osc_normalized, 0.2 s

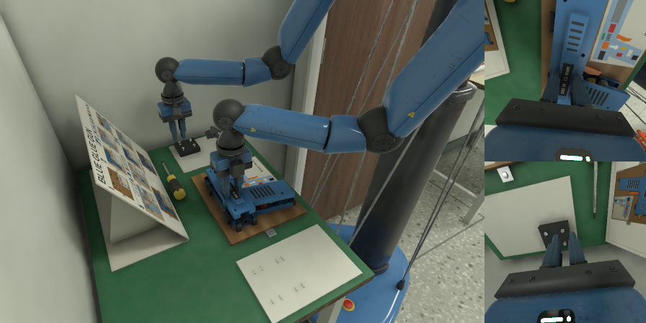R 545 -337 862, 0 0 -100, 99 11 0, 18. L 469 -30 860, 1 0 -100, -100 -8 -1, 25. Base. Camera 660 542 1432, -28 -73 -62, -93 37 -1

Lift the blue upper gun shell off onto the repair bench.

[0.000, 0.000, 0.000, 0.000, 0.000, 0.000, 0.62, 0.039, 0.061, 0.041, 0.002, 0.005, -0.296, 0.76, 0.000, 0.000, 0.000]
